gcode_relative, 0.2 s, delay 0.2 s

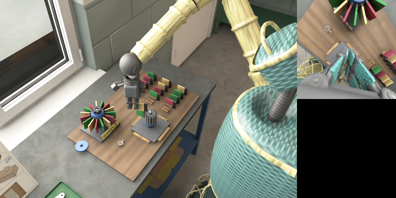R 579 81 172, 1 0 -100, 52 -85 0, 6. Camera 60 681 1046, 40 -56 -73, -81 -59 0

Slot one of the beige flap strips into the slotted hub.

G91 G1 X1.9 Y1.1 Z-4.6 A0.7 B-0.1 C0.5 S0.0
